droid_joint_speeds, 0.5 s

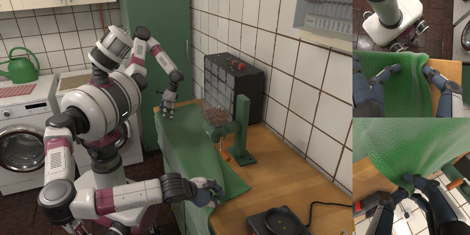R joints 91 48 99 89 -71 -45 -90, 694 -130 939, 34 70 -63, -59 68 44, 0, tips 0 -4 145, 23 -6 143, 0 13 149, -23 -6 143. L joints 50 134 107 143 -60 -66 -46, 150 399 899, -30 -35 -89, -72 69 -3, 48, tips 0 36 144, 23 -102 129, 0 -29 147, -23 -103 129. Torso joints 153. Camera 920 -774 1640, -43 76 -49, 88 47 -6

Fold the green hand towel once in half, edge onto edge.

[0.00, 0.00, 0.00, -0.01, 0.00, 0.00, -0.01, 1.00, 0.000, 0.000, 0.000, 0.000, 0.000, 0.000, 0.000, 0.000, 0.000, 0.000, 0.000, 0.000, 0.00, 0.00, 0.01, 0.00, 0.00, 0.00, 0.01, 0.90, 0.000, -0.044, -0.007, 0.000, 0.021, 0.016, 0.000, 0.033, -0.007, 0.000, 0.020, 0.016, 0.000]
